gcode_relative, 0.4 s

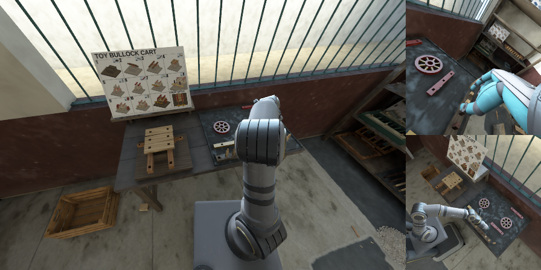R 505 -205 943, 18 4 -98, 20 -98 0, 23, tips 13 15 105, 13 64 105, 5 36 62. Base. Camera 17 156 1448, 65 -2 -76, -3 -100 0

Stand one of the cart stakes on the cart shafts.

G91 G1 X5.5 Y-94.5 Z-8.7 A0.2 B-0.2 C-0.2 S22.6
